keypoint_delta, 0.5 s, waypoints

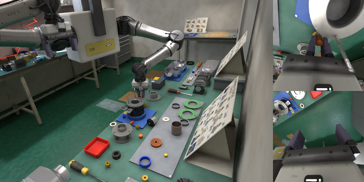R -310 148 699, 0 100 0, -71 0 -70, 94. L -12 530 988, 0 100 0, -98 0 17, 19. Base. Camera 637, -4 45 89, 100 8 0

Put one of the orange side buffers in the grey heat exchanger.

R500500500 L500515499519500497481500504 B500500500
